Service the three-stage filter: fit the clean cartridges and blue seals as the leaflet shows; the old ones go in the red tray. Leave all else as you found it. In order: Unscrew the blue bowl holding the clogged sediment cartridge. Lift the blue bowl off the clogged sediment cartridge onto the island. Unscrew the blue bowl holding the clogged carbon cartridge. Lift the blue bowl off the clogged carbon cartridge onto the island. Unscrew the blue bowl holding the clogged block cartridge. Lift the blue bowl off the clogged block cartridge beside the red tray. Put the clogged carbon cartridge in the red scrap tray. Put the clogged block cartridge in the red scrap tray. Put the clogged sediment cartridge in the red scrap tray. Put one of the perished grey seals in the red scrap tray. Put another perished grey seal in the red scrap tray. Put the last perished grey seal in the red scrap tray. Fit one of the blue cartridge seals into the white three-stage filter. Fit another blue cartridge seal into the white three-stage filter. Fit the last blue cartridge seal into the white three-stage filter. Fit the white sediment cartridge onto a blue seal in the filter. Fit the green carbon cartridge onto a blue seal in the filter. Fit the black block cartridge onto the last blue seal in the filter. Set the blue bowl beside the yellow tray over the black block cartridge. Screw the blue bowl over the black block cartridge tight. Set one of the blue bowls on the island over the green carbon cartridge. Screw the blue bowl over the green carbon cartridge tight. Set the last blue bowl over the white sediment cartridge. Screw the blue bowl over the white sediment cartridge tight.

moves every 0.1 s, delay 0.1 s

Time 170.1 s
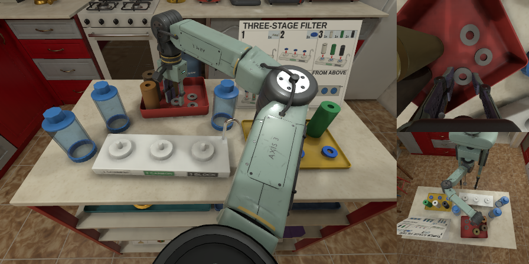C549 R478607386500600500584500446038e544558326 E513548

R500509500
R500509500
hold
hold
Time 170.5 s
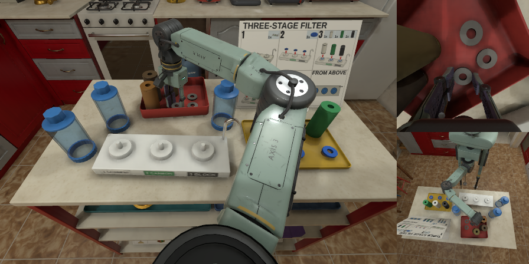C549 R478612386500600500584500446038e545560326 E513548

hold
R500501500500500500516
hold
hold
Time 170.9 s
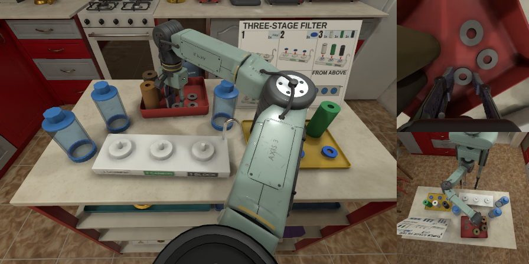C549 R478612386500600500584500446040e545560326 E513548

hold
hold
hold
R500494500
